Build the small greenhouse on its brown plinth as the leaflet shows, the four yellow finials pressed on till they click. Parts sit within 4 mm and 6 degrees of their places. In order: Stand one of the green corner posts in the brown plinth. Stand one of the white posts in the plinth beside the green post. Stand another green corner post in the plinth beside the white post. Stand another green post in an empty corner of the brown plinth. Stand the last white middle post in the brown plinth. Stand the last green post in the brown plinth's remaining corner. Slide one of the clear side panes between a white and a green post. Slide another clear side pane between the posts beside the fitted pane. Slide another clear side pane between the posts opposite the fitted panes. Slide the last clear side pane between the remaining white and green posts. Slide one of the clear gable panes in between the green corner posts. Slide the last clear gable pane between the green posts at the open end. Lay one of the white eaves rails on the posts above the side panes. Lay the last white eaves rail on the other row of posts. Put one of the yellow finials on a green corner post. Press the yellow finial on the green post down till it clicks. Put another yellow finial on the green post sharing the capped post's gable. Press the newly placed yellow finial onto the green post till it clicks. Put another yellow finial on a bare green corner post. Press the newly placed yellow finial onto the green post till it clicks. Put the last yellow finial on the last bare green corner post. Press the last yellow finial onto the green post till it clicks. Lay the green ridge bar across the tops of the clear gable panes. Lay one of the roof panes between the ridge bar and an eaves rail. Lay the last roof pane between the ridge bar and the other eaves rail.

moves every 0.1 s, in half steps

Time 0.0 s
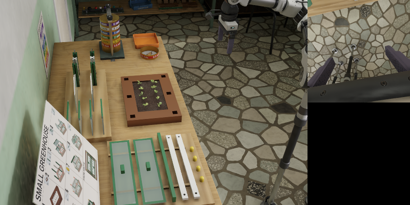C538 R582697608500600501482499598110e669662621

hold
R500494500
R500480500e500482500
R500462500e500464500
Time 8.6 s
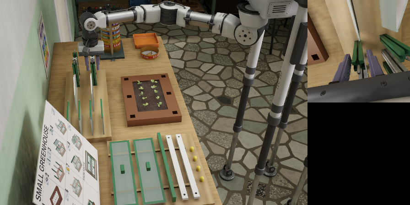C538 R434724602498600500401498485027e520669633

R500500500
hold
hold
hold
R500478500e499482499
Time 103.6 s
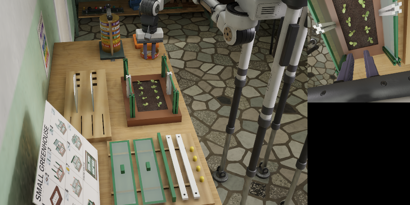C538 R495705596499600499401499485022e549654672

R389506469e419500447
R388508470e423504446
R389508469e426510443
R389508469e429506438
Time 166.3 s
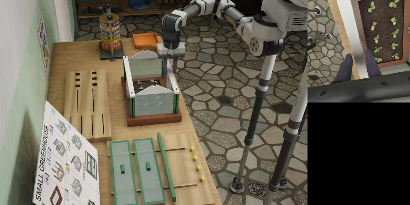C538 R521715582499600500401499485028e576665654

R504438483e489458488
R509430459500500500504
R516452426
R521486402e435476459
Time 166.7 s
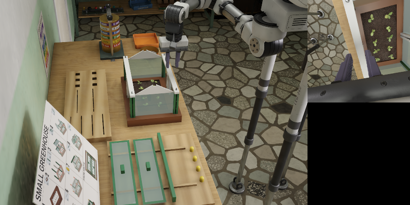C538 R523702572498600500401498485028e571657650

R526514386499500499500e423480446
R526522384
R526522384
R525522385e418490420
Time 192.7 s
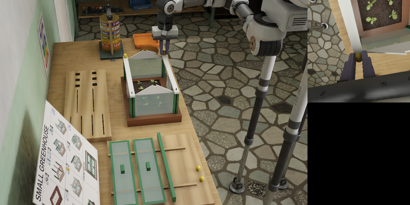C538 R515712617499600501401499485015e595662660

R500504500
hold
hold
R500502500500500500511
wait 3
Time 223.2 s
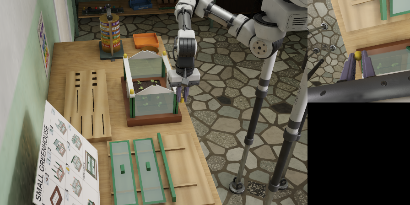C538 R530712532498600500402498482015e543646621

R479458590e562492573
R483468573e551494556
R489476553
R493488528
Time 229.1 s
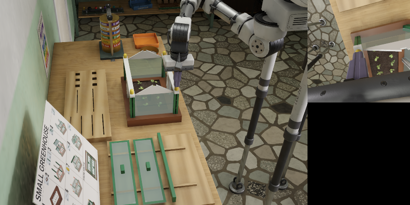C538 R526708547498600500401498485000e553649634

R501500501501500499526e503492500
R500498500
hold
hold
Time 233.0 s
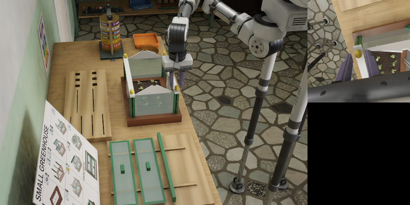C538 R525707547502600501401502485028e552648633

R475496425497500506500
R466526401498500504500
R465538394e430510407
R466542392e435514400
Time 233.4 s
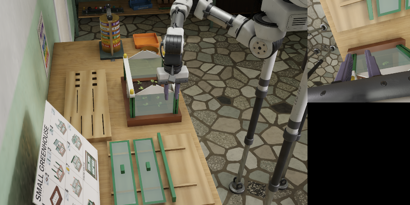C538 R519712527500600500401500485028e540648618

R463542392e442516396
R463544392e449524397
R465548397e456530396
R471562412e465540412
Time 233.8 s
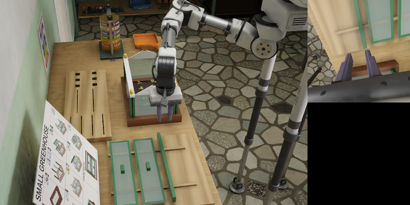C538 R512721506500600500401500485028e530653597

R479576435e476542435
R489576464
R495560488
R499534499
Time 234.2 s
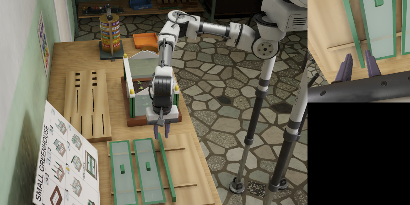C538 R510734499500600500401500485028e526661587

hold
hold
hold
R504502478
R506506451500500503500
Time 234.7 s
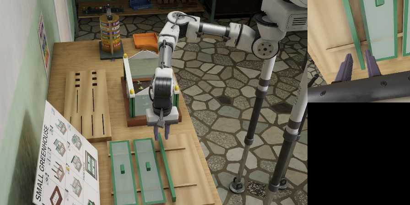C538 R510735498499600500401499485028e526662586

R512510418e492504426
R514512403e494508411
R515518404e497516408
R512528421e500524426
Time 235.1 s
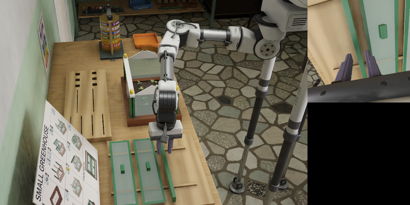C538 R513737480498600500401498485028e525664569

R506540454e501524450
R502544482
R500530497
hold
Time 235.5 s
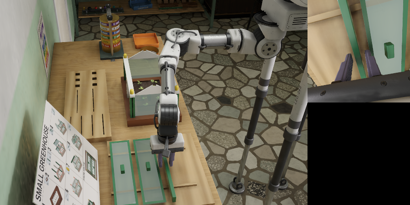C538 R514745475498600500401498485028e525669563

hold
R500500500500500500472
hold
hold
hold
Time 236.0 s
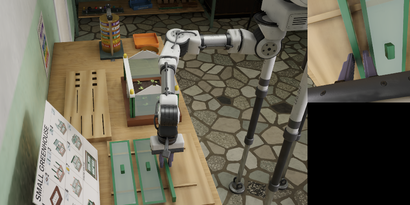C538 R514745474498600500401498485012e525669563

hold
hold
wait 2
R500476500
R500450500
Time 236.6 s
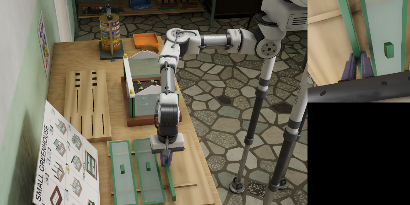C538 R514742474498600499401498485011e525668563

R500420500e504454510
R500402500e505446506
R500388500e507446507
R500386500e508446506
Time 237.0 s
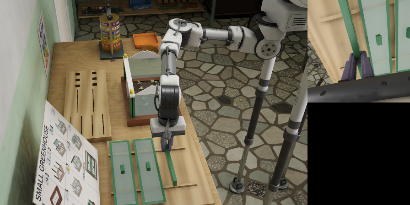C538 R514725474498600499401498485011e526659564

R500388506e510446507
R498390515e512444516
R494402541500500497500e510454537
R490420566e509464560
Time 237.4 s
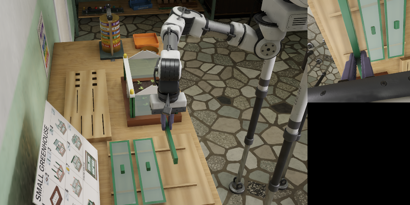C538 R514704478499600499401499485011e528648568

R486452591500500494500e508478582
R486478606502498493500e509490592
R484496613e512500598
R484502613503500494500e516506597
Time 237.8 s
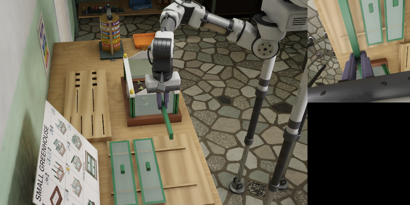C538 R510697501502600500401502484011e529646586

R486504611502500493500e520508593
R486502611e525508592
R486502611500498494500e529508588
R484502613503498494500e532510582
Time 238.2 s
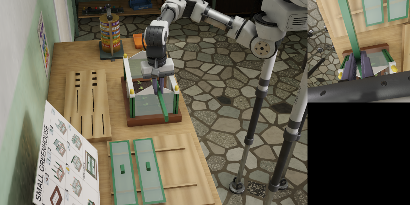C538 R507698521505600500401505484011e534647605

R484504613503500494500e536508578
R484504613503500494500e539508575
R484502613500500494500e542510573
R484502613500500494500e543512567
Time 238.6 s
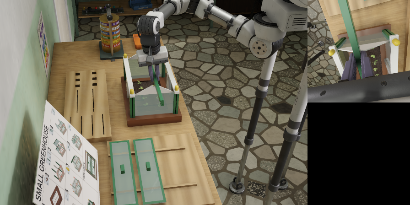C538 R504699546510599502402510483011e542649621

R483502611502500496500e543512561
R484504610503498494500e542510554
R486502608503498494500e541508547
R487502601502500493500e542490540
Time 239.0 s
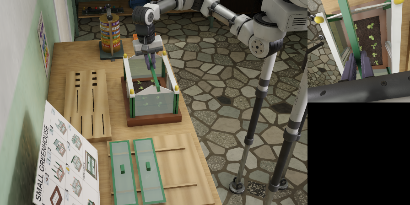C538 R500699569514599503403514483011e551652633

R488502582e537476528
R491500558e528476518
R495500529
R498500510
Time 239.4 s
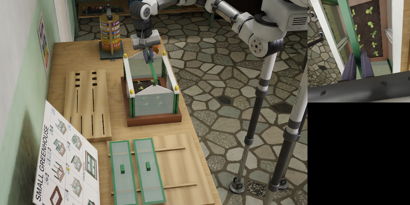C538 R499699579515599503403515483011e557648637

R500500500
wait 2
R500502500
R500506500
R500510500501502499500
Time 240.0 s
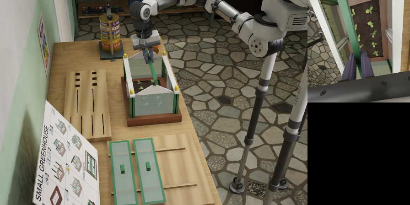C538 R499700579515599503403515483011e557649638

R500512500
R501512499500504500500
R501512499
R500512500
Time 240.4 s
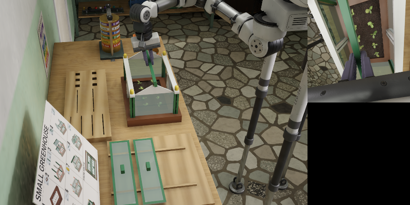C538 R499703579516599503402516485011e557650638

R500510500
R500508500
R500506500
R497504500
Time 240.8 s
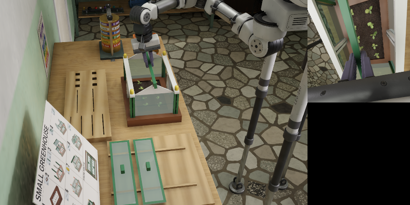C538 R499704579515599503402516485011e556651638

hold
R494504500
R494504500500500503500
R497504500498500510500
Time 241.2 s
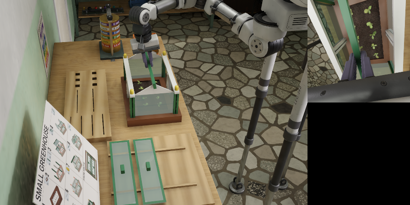C538 R498705579515599503402515485011e556651638

R503502500498500518500e526494519
R503500500498500524500
R503502500496500522500
R501504501497500514500
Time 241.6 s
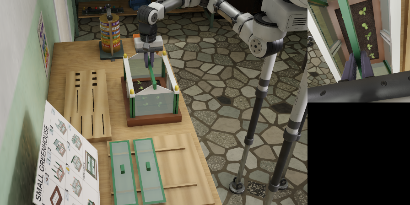C538 R498705579501600501401501485011e561651642

R501506501
R500504500
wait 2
R500502500500500500515
hold
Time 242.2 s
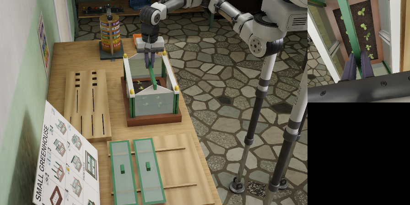C538 R499706579499600501401499485011e563652643

hold
hold
hold
hold
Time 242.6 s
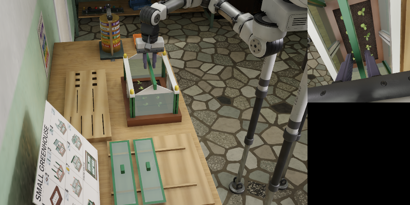C538 R499706579499600501401499485026e563652643

R500494500
R500474500
R499452493500500500506e499472490
R491446467e481466474
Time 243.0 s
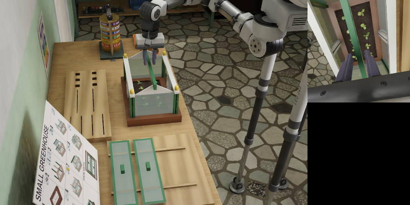C538 R498700578499600501401499485026e563650643

R484456436e459474459
R478486409e440488444
R475510393499500499500e432498435
R474524386e429504426
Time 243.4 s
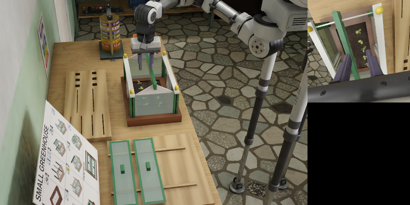C538 R494698559499600500401499485032e552646632

R472524384e431506419
R472526384e436510415
R471524386e440512411
R471524386e444514407
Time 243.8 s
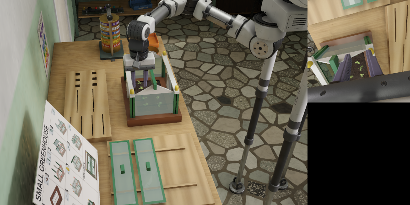C538 R488703536500600500401500485032e539648615

R472524387e450512402
R474526386e456516399
R472524384500500503500e462518394
R471524386e469520393
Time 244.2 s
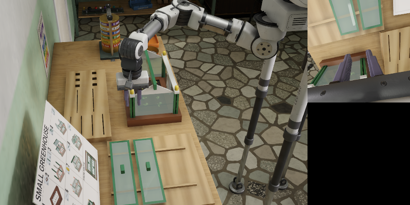C538 R483708512499600500401499485032e529651594

R471524386e476522389
R472526387e482522380
R472528387
R472536390
